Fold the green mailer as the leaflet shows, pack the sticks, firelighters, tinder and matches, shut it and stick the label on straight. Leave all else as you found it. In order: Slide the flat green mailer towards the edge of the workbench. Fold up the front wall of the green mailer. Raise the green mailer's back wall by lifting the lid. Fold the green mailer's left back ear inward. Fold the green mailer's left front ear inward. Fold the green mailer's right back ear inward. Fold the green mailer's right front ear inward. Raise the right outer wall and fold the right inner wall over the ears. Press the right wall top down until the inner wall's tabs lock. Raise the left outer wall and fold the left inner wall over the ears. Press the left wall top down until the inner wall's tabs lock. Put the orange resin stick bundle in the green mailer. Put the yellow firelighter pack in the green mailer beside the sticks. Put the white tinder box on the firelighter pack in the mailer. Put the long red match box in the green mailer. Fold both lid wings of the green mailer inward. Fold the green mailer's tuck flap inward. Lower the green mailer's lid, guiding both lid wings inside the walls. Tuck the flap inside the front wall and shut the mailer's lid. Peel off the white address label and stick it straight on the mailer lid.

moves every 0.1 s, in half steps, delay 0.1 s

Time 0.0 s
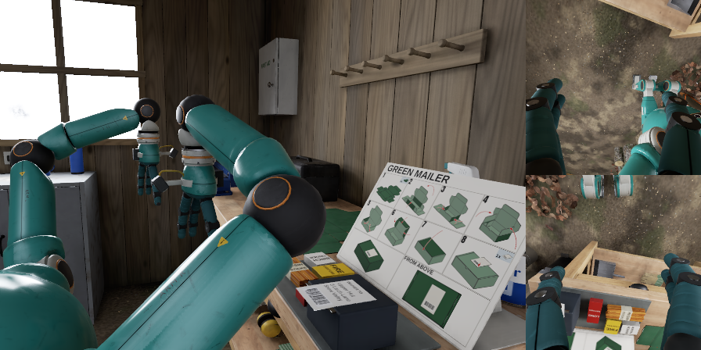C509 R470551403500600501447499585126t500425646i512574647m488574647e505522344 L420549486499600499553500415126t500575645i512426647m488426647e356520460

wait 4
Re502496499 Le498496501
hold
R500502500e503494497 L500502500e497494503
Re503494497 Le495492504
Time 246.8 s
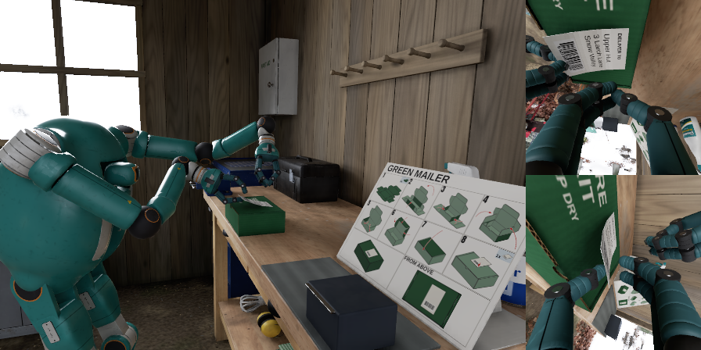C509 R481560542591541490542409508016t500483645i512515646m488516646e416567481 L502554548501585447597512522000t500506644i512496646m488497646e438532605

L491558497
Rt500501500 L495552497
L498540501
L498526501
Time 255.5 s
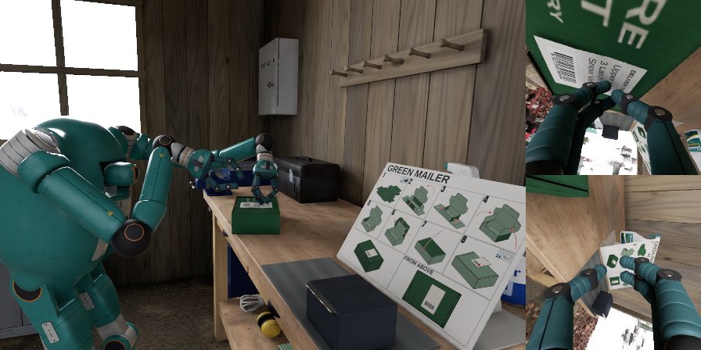C509 R479541499591540490540409499024t500479645i512520646m488520646e417570453 L501566547501584446597513521000t500506644i512490647m488497646e436540606

R465560566558526491500 L497496503m500501500
R463562567560526491500i500509500e416566578 L499484503
R463560567558528489500e409558576 L507474502
R462560565558528489500e418544563 L516476503499502498500
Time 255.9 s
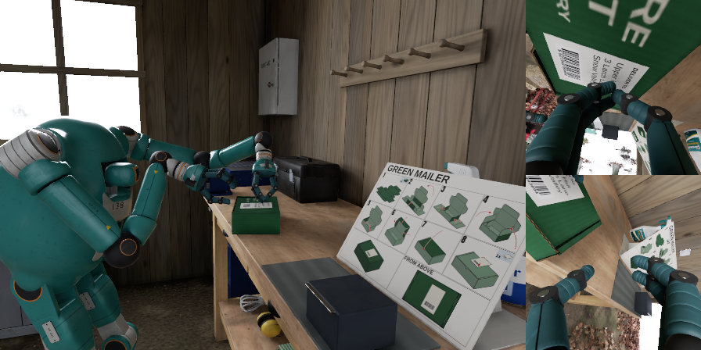C509 R471554513592538488529417453052t500465645i512534646m488534647e401584469 L501563548501585447597512522000t500506644i512495646m488497646e436538606

R468560563560524491500e426532550 L527490504500504500500
R476560563561524493500e437524540 L535500505500506500500
R482554561560522491500e454514532 L542502505500506500500
R488552559560520491500e467508521 L542506507500506500500
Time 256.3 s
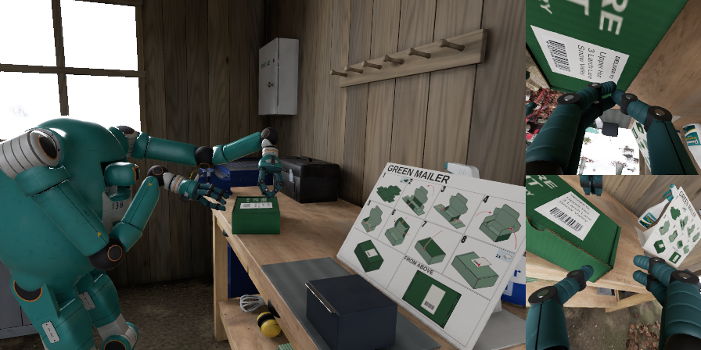C509 R465567527592536488511445417052t500465645i512534646m488534647e387589479 L508561549499584446598512518000t500506644i512495646m488497646e440532600

R495548554560518491500e487502511 L527504504502504499500
R499544549558516491500e500498506 L509500501502502499500
R501540542550514492500e509496501
R501530535540512493500e508494506
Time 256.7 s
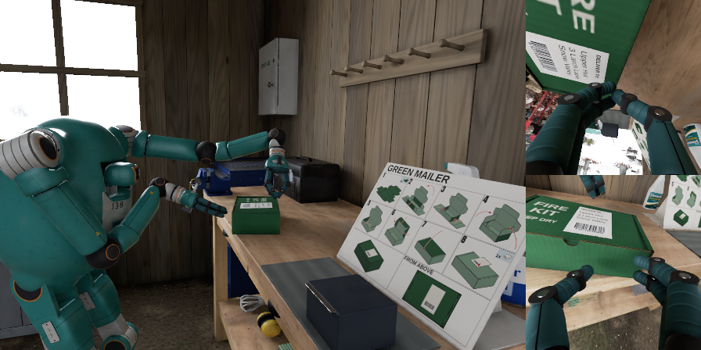C509 R464576538594533491496484401052t500465645i512534646m488534647e386589481 L512562549498585447598512516000t500506644i512495646m488497646e442528596

R508520523528508497500
R517514513518504498500
R523506505508500499500
R525502500
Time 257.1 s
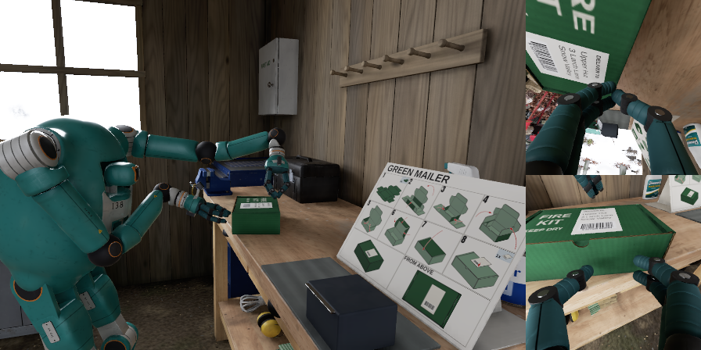C509 R468579542594532492492499400052t500465645i512534646m488534647e387588482 L512562549498585447598512516000t500506644i512495646m488497646e442528596

R525502492501492502500
R521500487500484500500e501510470
R520500485500480500500
R520500485500480500500
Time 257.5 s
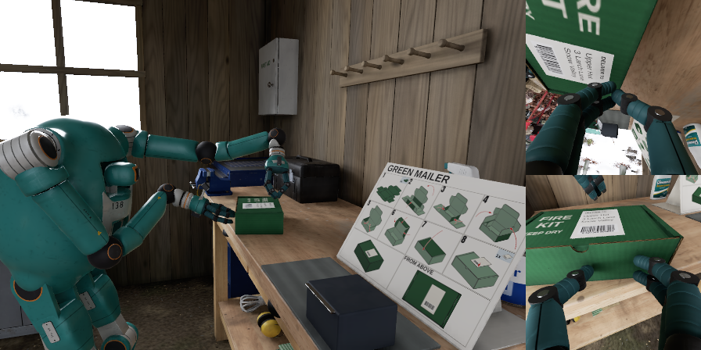C509 R472579540595532500500499400052t500465645i512534646m488534647e388589479 L512562549498585447598512516000t500506644i512495646m488497646e442528596

R521500487500482500500 L500500500
R521500487500482500500
R512500492
hold
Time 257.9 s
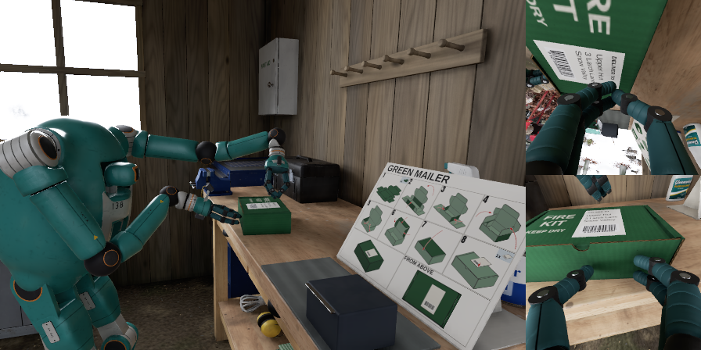C509 R477579537594533513514499401052t500465645i512534646m488534647e390590470 L512562549498585447598512516000t500506644i512495646m488497646e442528596

hold
L507512496500508500500
L514524491500514500500
L510524492500510500500
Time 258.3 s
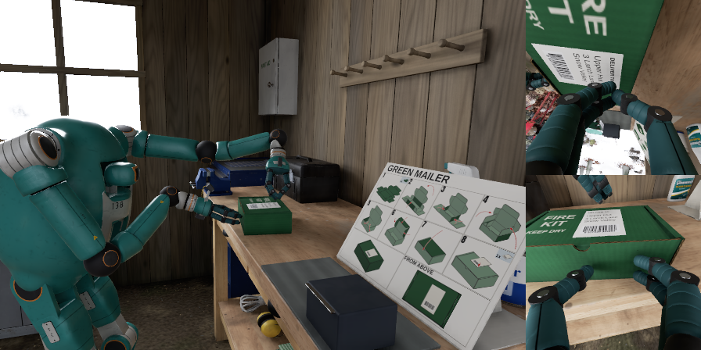C509 R476579538594533513514499401052t500465645i512534646m488534647e390590470 L513564549495585447599512510000t500506644i512495646m488497646e443526591

L503518497500504500500
L501514502
L500512500
hold
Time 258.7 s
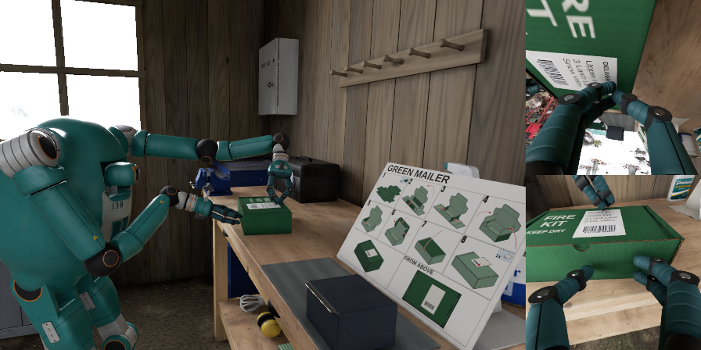C509 R476579538594532513514499401052t500465645i512534646m488534647e390590470 L513566548494584447599512508000t500506644i512496646m488497646e444525589

hold
hold
hold
L494510500
L483510499
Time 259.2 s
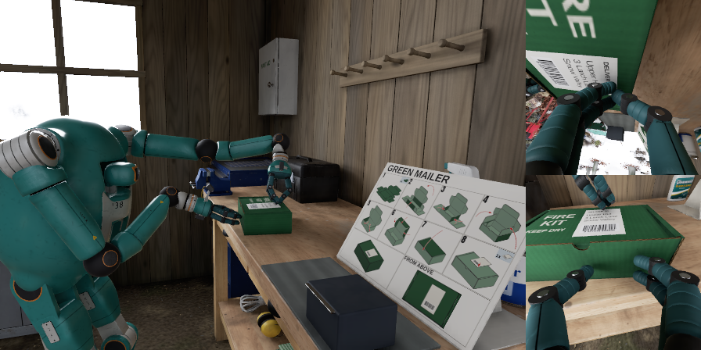C509 R476579537594533513514499401052t500465645i512534646m488534647e390590470 L513566548495585447599512509000t500506645i512497645m488497646e443526590

L474510498
L470508497
L467508496
L469510495
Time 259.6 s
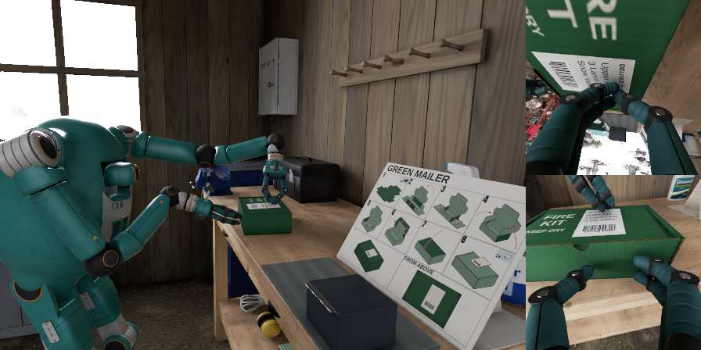C509 R476579538594533513514499401052t500465645i512534646m488534647e390590470 L507567547495585447599511509000t500507645i512499644m488497646e440533598

L469510495
L469510495
L468508498
L467508496
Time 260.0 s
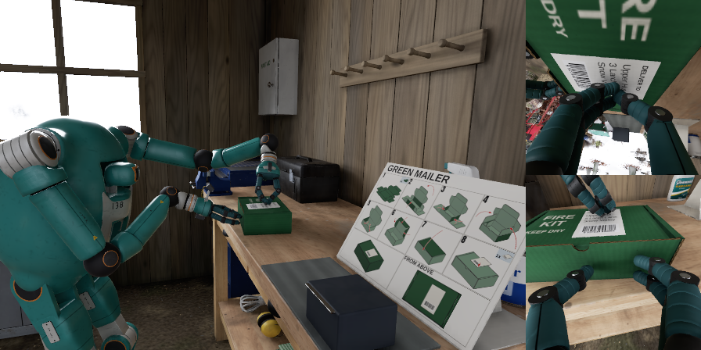C509 R476579537594533513514499401052t500465645i512534646m488534647e390590470 L501567546495585447599511509000t500507645i512500644m488497646e437538603

L469508495i500497502e487516523
L469508495
L470508497
L470508497
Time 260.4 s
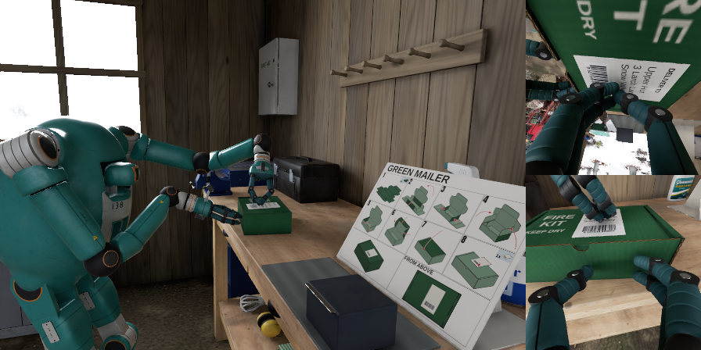C509 R476579537594533513514499401052t500465645i512534646m488534647e390590470 L495567545495585447599511509000t500507645i512499644m488497646e435541607

L469508495
Ri500500501 L469508495
L469508495
L472508497t500499499
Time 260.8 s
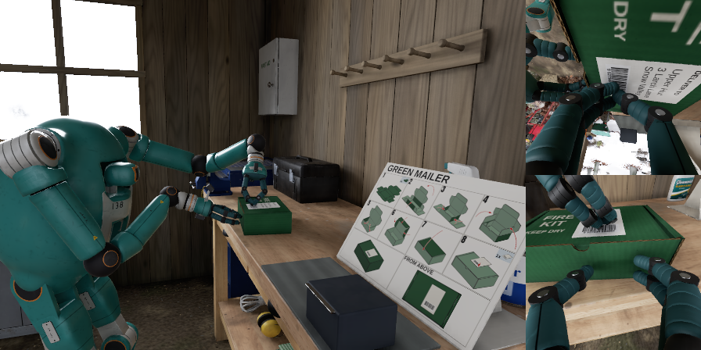C509 R476579537594533513514499401052t500465645i512534647m488534647e390590470 L489567544495585447599511509000t500507645i512499644m488497646e432544610

L480508498
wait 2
L498508501
R499500498t500496500i500504500m500504500 L498504501i500496502
R485500492t500493500i500509499m500507500 L498484501t500506501i500490503m500494501
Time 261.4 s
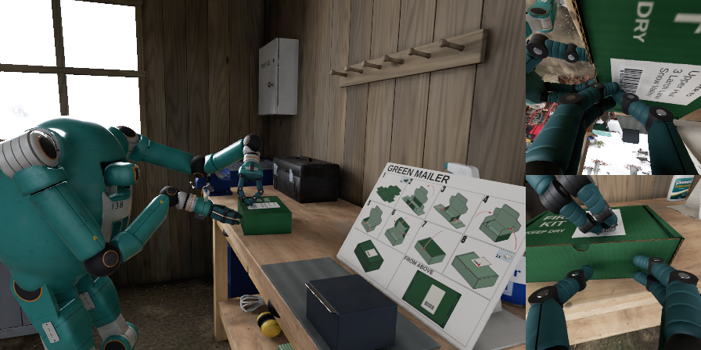C509 R476579537594532512514499401052t500465645i512534647m488534647e390590470 L487567544495585447599511509000t500507644i512499644m488497646e431545611

R470498485i500508499 L497462503t500518501i500478503m500481501
R470492474i500504500e485510473 L495448516t500526501i500474501m500474500
R479488463 L490452535i500478500m500477500
R490482444 L487456555
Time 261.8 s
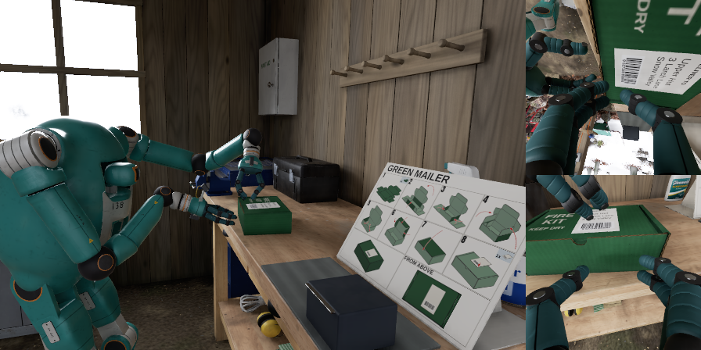C509 R471577533594532513514499401066t500458645i512542647m488541647e387592465 L486559547495585447599512509031t500526646i512478647m488479647e432540614

R500476430e498504448 L485458570t500504500e478462556
R504468417e503500438 L481458578e473454564
R505464408e501498432 L480454580e468450563
R506466403e498494431 L481456582t500499500e468456555
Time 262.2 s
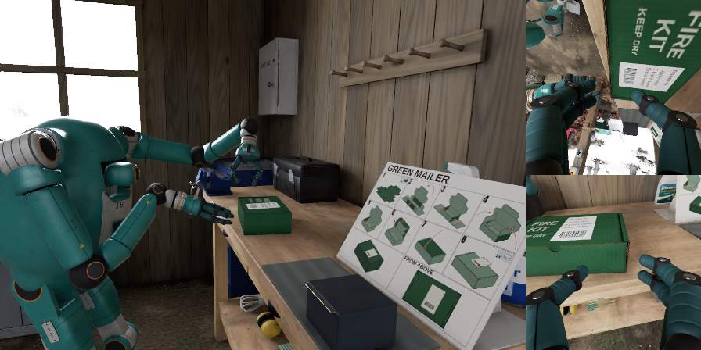C509 R471571517594532513514499401066t500458645i512541647m488541646e387592452 L482549562495585447599512509048t500534646i512469646m488469647e426531627

R506464403e498490429 L481454582e464454552
R506464403e498488429 L479456583e463452548
R504466410e496486432 L481458578e468460538
R503480444 L488474546
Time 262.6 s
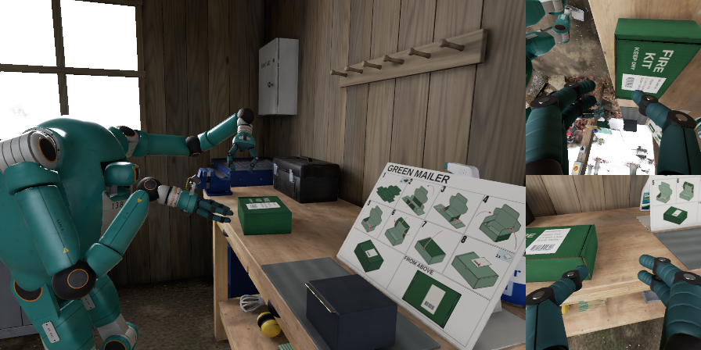C509 R472564498594532513514499401066t500458645i512541647m488541646e386591440 L478540578495585447599512509047t500533646i512469646m488469647e420523635

R503492482 L496492514
R502500499
hold
hold
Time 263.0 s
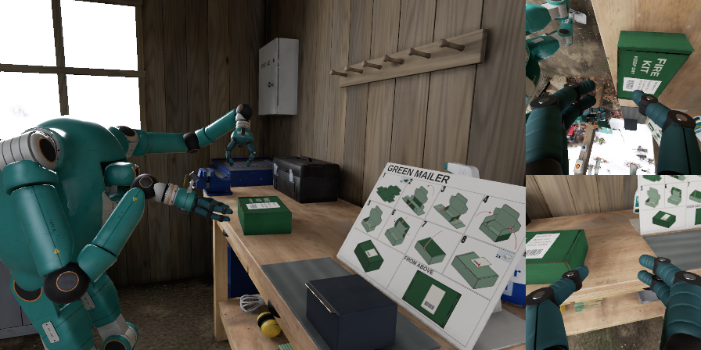C509 R472561490594533513514499401066t500458645i512541647m488541646e386589435 L476537584494585447599512509047t500533646i512469646m488469647e417521638

hold
hold
hold
hold
